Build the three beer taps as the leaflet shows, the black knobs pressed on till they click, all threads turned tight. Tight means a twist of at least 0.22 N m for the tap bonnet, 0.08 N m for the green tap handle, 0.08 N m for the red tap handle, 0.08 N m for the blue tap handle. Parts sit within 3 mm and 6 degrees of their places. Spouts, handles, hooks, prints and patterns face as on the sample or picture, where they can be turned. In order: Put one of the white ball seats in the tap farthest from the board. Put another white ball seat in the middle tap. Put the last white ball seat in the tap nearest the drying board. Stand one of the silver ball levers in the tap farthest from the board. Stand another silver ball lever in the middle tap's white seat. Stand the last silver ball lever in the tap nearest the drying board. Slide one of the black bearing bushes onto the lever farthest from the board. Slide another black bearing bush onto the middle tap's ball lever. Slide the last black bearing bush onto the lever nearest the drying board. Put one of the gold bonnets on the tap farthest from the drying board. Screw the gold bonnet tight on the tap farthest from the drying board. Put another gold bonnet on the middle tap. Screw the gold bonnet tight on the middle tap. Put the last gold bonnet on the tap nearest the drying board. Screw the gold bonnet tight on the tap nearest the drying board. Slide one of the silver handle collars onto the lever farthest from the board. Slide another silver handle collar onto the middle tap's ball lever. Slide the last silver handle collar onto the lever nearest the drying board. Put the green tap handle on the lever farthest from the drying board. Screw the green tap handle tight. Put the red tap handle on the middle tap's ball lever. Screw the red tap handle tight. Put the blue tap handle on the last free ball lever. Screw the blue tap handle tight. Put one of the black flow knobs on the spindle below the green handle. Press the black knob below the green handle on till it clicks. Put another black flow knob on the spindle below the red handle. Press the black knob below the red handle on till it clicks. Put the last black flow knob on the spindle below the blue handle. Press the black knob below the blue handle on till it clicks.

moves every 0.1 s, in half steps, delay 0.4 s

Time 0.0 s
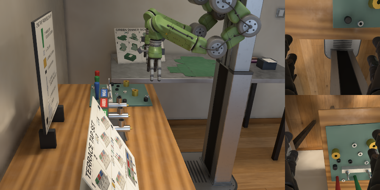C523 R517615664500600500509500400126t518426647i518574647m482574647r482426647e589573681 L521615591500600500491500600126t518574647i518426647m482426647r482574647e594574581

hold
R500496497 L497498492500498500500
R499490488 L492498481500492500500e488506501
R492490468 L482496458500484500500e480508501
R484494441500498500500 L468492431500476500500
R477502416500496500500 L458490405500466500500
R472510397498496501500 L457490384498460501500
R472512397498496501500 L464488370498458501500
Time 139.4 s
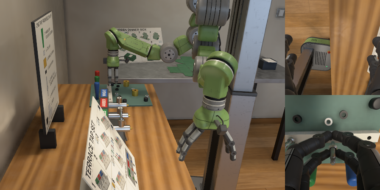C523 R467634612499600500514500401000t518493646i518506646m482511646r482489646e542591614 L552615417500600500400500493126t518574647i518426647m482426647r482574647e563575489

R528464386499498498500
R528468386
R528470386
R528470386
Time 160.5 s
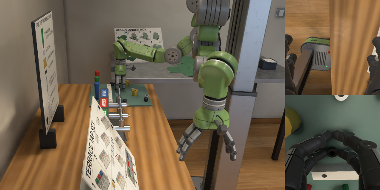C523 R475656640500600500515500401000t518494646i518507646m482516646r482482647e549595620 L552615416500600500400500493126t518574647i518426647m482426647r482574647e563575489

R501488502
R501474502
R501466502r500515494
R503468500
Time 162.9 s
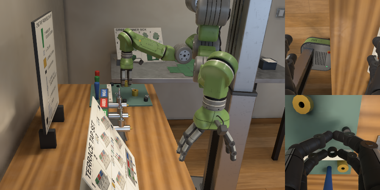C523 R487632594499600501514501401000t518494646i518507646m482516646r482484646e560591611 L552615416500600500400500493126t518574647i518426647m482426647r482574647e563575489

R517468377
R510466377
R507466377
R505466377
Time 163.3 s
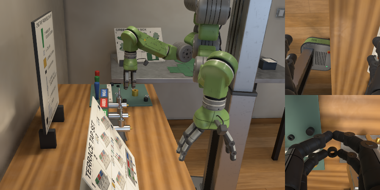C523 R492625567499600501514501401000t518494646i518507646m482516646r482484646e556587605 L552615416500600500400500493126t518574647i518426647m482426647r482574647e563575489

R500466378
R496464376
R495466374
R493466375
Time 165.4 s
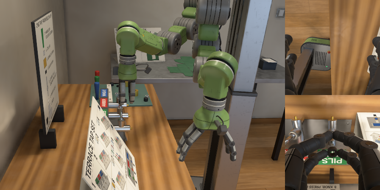C523 R490610494500600500515500401000t518494646i518507646m482516646r482484646e533565557 L552615416500600500400500493126t518574647i518426647m482426647r482574647e563575490

R502522503493500498500
R502528503493500498500
R501528504494500499500
R502524503
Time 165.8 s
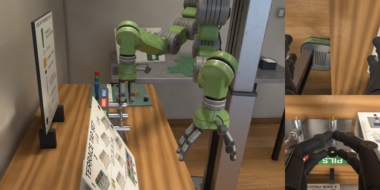C523 R490611494500600499514499401000t518494646i518507646m482516646r482484646e533566557 L552615416500600500400500493126t518574647i518426647m482426647r482574647e563575490

R504518502
R504516502
R502518503e500516500
R502520503e500516500
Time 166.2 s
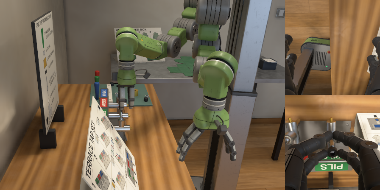C523 R490617494501600495514495401000t518494646i518507646m482516646r482484646e534571559 L552615416500600500400500493126t518574647i518426647m482426647r482574647e563575490

R502524503
R501522502
R504520502
R502510503
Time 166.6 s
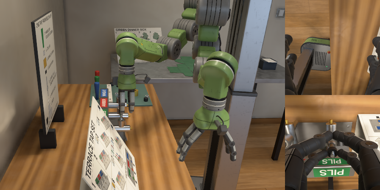C523 R490622494501600495514495401000t518494646i518507646m482516646r482484646e534574559 L552615416500600500400500493126t518574647i518426647m482426647r482574647e563576489

hold
hold
hold
hold
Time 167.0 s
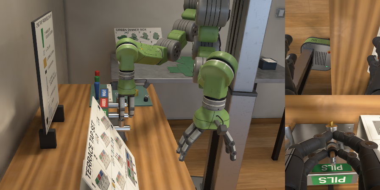C523 R490626494501600495515495401000t518494646i518507646m482516646r482484646e534575560 L552615416500600500400500493126t518574647i518426647m482426647r482574647e563575489

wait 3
Rt500502499
Rt500499500i500499500m500497499r500503499
Rt500491501i500507501m500502500r500499500
Rt500486501i500513501m500505500r500495500
Rt500486500i500513500m500506500
Rt500492500i500509500r500496500
hold
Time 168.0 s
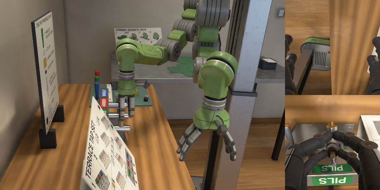C523 R490626495501600495515495401004t518490646i518510646m482517646r482483646e534575560 L552615416500600500400500493126t518574647i518426647m482426647r482574647e563575489

Rt500499500m500501500
hold
R501488502
R502474503
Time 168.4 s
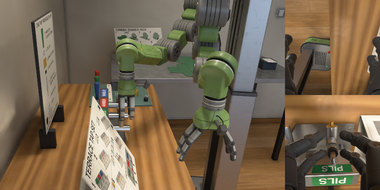C523 R490626495501600495515495401026t518479647i518521646m482522646r482479646e534575560 L552615416500600500400500493126t518574647i518426647m482426647r482574647e563575489

R502450506
R502426506
R502412509
R502412516
R505436532500502500500
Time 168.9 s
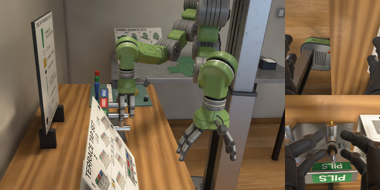C523 R490622495501600495515495401026t518478647i518521646m482522646r482479646e534573560 L552615416500600500400500493126t518574647i518426647m482426647r482574647e563575489

R508468552502504499500
R511502578502504499500
R513528597502504499500
R517544609503504500500
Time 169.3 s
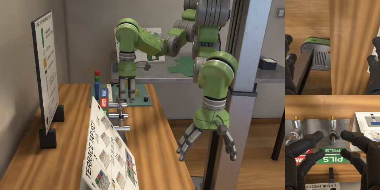C523 R490604497501600494514494401026t518478647i518521646m482522646r482479646e533568560 L552615416500600500400500493126t518574647i518426647m482426647r482574647e563575489

R516548614504506499500
R514550614504506499500
R508550613504506499500
R502550613504506499500
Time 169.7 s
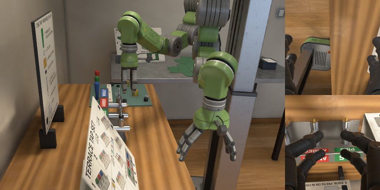C523 R492606514501600494511494401026t518478647i518521646m482522646r482479646e539575575 L552615416500600500400500493126t518574647i518426647m482426647r482574647e563575489

R495550613504506499500
R491552614503506500500
R489552616503506500500
R487550612504506499500
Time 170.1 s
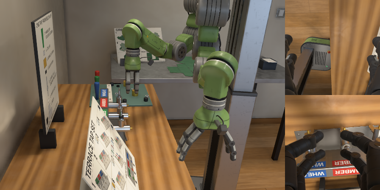C523 R495618542500600496506496400026t518478647i518521646m482522646r482479646e548585592 L552615416500600500400500493126t518574647i518426647m482426647r482574647e563575489

R483550610504506499500
R478550611503506500500
R477548610503506500500
R474548609503506500500
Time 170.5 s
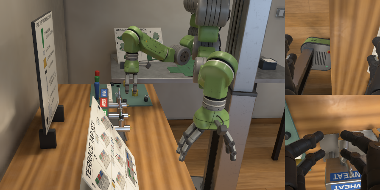C523 R492628566500600497501497400026t518478647i518521646m482522646r482479646e555593604 L552615416500600500400500493126t518574647i518426647m482426647r482574647e563575489

R473548608504504502500
R476542598504504502500
R477536584503504500500
R483526562503504500500
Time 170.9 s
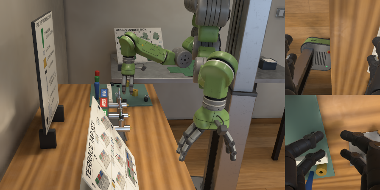C523 R486639590501600498497498400026t518478647i518521646m482522646r482479646e558598610 L552615416500600500400500493126t518574647i518426647m482426647r482574647e563576489

R490516539
R496508518
R499500506
hold
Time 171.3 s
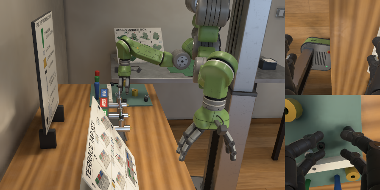C523 R481647609501600499494499400026t518478647i518521646m482522646r482479646e556600613 L552615416500600500400500493126t518574647i518426647m482426647r482574647e563576489

hold
R501514502
R501528502
R501532502
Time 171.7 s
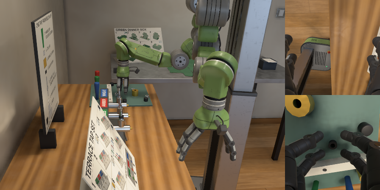C523 R481648611500600500494500400026t518478647i518521646m482522646r482479646e556600613 L552615416500600500400500493126t518574647i518426647m482426647r482574647e563576489

R501528502
R501516502
hold
hold
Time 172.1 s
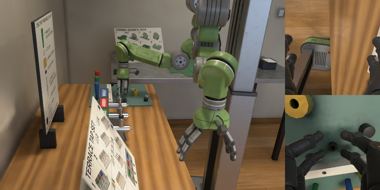C523 R481652611501600500494500400026t518478647i518521646m482522646r482479646e556601613 L552615416500600500400500493126t518574647i518426647m482426647r482574647e563576489

hold
Rt500505500i500496500m500495500r500504500
hold
Rt500505500i500496500r500504500
Rt500505500i500496500m500495500r500504500
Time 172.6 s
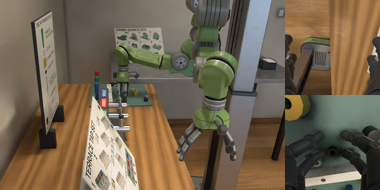C523 R480655611500600500494500400026t518478647i518521646m482522646r482479646e557602613 L552615416500600500400500493126t518574647i518426647m482426647r482574647e563576489

Rt500505500i500496500m500495500r500504500
Rt500505500i500496500m500495500r500504500
Rt500505500i500496500m500501500r500499500
Rt500505500i500496500m500501499r500499500
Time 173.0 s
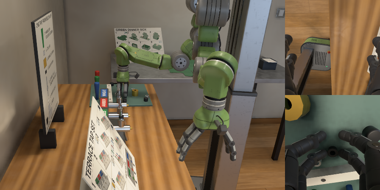C523 R480655611500600500494500400016t518484647i518517646m482517647r482483646e557602613 L552615416500600500400500493126t518574647i518426647m482426647r482574647e563576489

Rt500505500i500496500
Rt500505500i500495500
Rt500504500i500495500
Ri500495500
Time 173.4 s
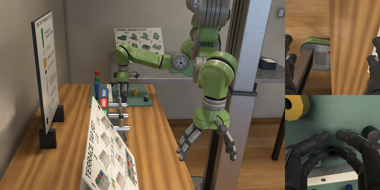C523 R480655611500600500494500400005t518491647i518512646m482517647r482482647e557602613 L552615416500600500400500493126t518574647i518426647m482426647r482574647e563576489

Rt500501499i500499499r500502499
Rt500505498i500494497m500494498r500508498
R502498503t500504498m500495499r500507498
R502496503m500495499
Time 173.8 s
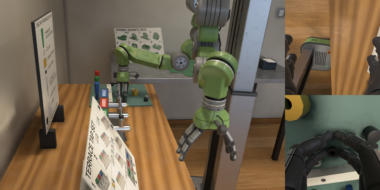C523 R480655611500600500494500400000t518495647i518508647m482517646r482482647e557602613 L552615416500600500400500493126t518574647i518426647m482426647r482574647e563576489

R501486502i500495498
R503474500
R503468500
R501470502
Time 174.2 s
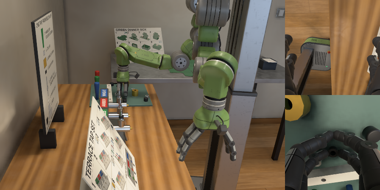C523 R481655611500600500494500400000t518496646i518508646m482516646r482485646e557602613 L552615416500600500400500493126t518574647i518426647m482426647r482574647e563576489

R501478502
R501490502
hold
Ri500496498
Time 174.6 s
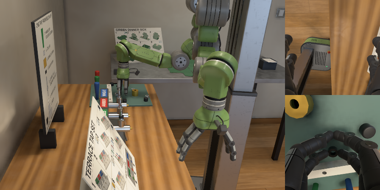C523 R481649611500600500494500400000t518496646i518508646m482516646r482485646e556600613 L552615416500600500400500493126t518574647i518426647m482426647r482574647e563576489

hold
R503494498
R505484493498502501500t500502499
R511472479
R520462454500500500500
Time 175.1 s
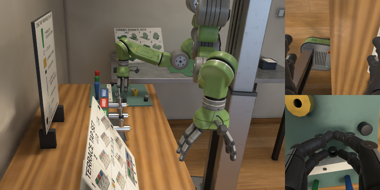C523 R481648611500600500494500400000t518496646i518508646m482516646r482485646e556600613 L552615416500600500400500493126t518574647i518426647m482426647r482574647e563576489

R528458429
R535454412
R537452399
R536452397
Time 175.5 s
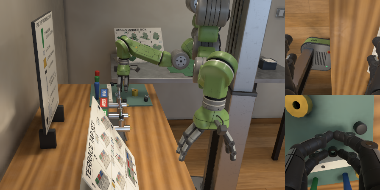C523 R483642605500600500493500400000t518495646i518508646m482516646r482485646e557599612 L552615416500600500400500493126t518574647i518426647m482426647r482574647e563576489

R531454397
R524454395
R514452392
R507452393
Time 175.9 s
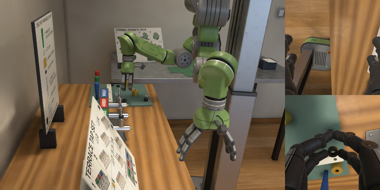C523 R489633586499600500493500400000t518495646i518508646m482516646r482485646e559595608 L552615416500600500400500493126t518574647i518426647m482426647r482574647e563576489

R498452392
R491452392
R486454392
R481456392
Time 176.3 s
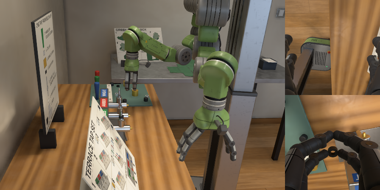C523 R493623563500600501493501400000t518495646i518508646m482516646r482485646e553587600 L552615416500600500400500493126t518574647i518426647m482426647r482574647e563576489

R482462402
R486472417
R490484442
R492498468
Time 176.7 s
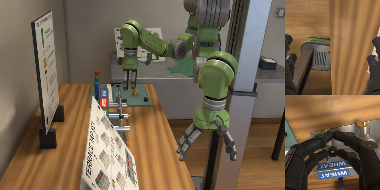C523 R491613538500600501493501400000t518495646i518508646m482516646r482485646e542577585 L552615416500600500400500493126t518574647i518426647m482426647r482574647e563576489

R497504487
hold
hold
hold
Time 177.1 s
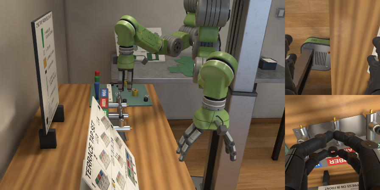C523 R488609522500600501493501400000t518495646i518508646m482516646r482485646e537574574 L552615416500600500400500493126t518574647i518426647m482426647r482574647e563576489

R501500502
hold
Ri500497499
hold
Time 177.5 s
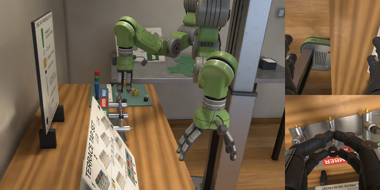C523 R487609521500600500493500400000t518495646i518508646m482516646r482485646e536574574 L552615416500600500400500493126t518574647i518426647m482426647r482574647e563575489

R502500503
R502510503
R502522503e501512502
R502528503e504510502
R502528503e505510503
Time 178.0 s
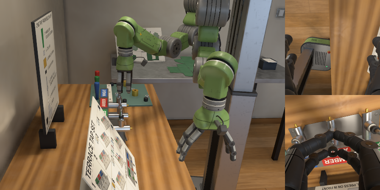C523 R487610521500600500493500400000t518495646i518508646m482516646r482485646e536574574 L552615416500600500400500493126t518574647i518426647m482426647r482574647e563575489

R502524503e505508503
R502520503
R501518502
R501518502
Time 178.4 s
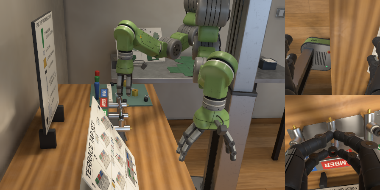C523 R487615521500600500493500400000t518495646i518508646m482516646r482485646e537577575 L552615416500600500400500493126t518574647i518426647m482426647r482574647e563575489

R501520502
R504524502
R502522503
R502518503
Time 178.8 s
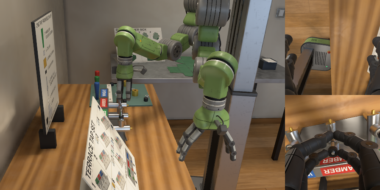C523 R487620521500600500493500400000t518495646i518508646m482516646r482485646e538579576 L552615416500600500400500493126t518574647i518426647m482426647r482574647e563575489

R501510502
hold
hold
hold
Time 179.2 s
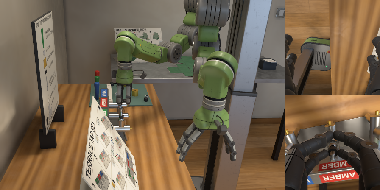C523 R487625521500600500493500400000t518495646i518508646m482516646r482485646e538582576 L552615416500600500400500493126t518574647i518426647m482426647r482574647e563575489

Ri500496498
R502500503
hold
hold
Rt500498499i500500499m500497499r500502499
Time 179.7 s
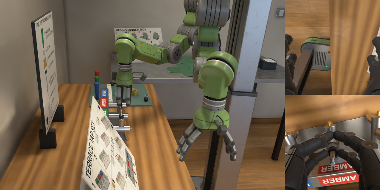C523 R487626521500600500493500400000t518495646i518508646m482516646r482485646e538582576 L552615416500600500400500493126t518574647i518426647m482426647r482574647e563575489

Rt500490500i500507501m500501500r500498500
Rt500483500i500514501m500505500r500495500
Rt500485500i500514501m500505500r500494500
Rt500491500i500509500
hold
